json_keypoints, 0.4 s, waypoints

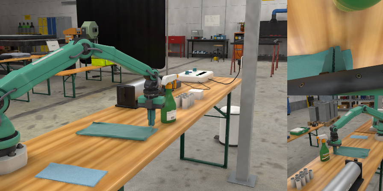R 595 193 23, 0 0 -100, 81 -59 0, 2. Camera 181 -1027 435, 29 93 -22, 95 -30 -1
{"arm": {"points": [594.2, 192.9, 142.6, 585.7, 199.6, 22.5, 603.5, 186.5, 22.6]}}

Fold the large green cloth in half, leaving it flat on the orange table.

{"arm": {"points": [585.9, 175.8, 185.7, 578.5, 182.0, 65.6, 594.3, 169.8, 65.7]}}
